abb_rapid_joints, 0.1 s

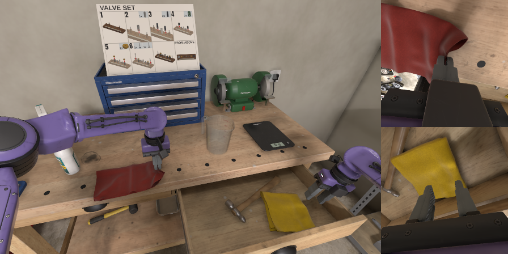R joints 81 52 93 63 -50 -97 -140, 602 -372 846, 1 25 -97, -3 -97 -25, 38. L joints 120 31 47 80 -35 -87 86, 583 225 925, -2 4 -100, 44 -90 -4, 4. Torso joints 703. Base. Head 10 35. Camera 137 15 1436, 81 14 -57, 18 -98 0
T_ROB_R: MoveAbsJ [80.6,52.2,93.2,63.0,-49.5,-96.9,-140.2], vmax, fine, tool0;
T_ROB_R: g_MoveTo 38.0;
T_ROB_L: MoveAbsJ [119.6,30.7,47.0,80.0,-35.1,-86.7,86.0], vmax, fine, tool0;
T_ROB_L: g_MoveTo 3.5;
Set_torso [702.6];
Set_base [0.0,0.0,0.0];
Set_head [10.1,34.9];

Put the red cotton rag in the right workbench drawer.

T_ROB_R: MoveAbsJ [80.6,52.2,93.2,63.1,-49.5,-96.9,-140.2], vmax, fine, tool0;
T_ROB_L: MoveAbsJ [120.5,31.4,47.2,81.0,-34.8,-86.9,85.8], vmax, fine, tool0;
T_ROB_L: g_MoveTo 5.2;
Set_base [0.1,0.0,0.0];
